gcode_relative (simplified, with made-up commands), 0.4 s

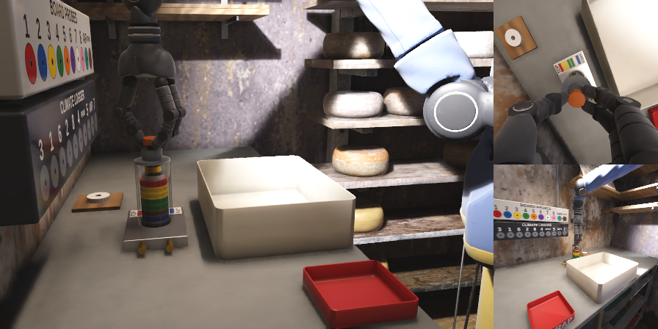R 527 -732 1062, 0 -1 -100, -27 96 -1, 21, tips 0 -23 177, 15 20 178, -15 21 178. Base. Camera 1162 -108 1222, -82 -52 -24, -53 85 -1

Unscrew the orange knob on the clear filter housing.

G91 G1 X0.4 Y0.5 Z0.2 A0.4 B0.0 C41.7 S5.9
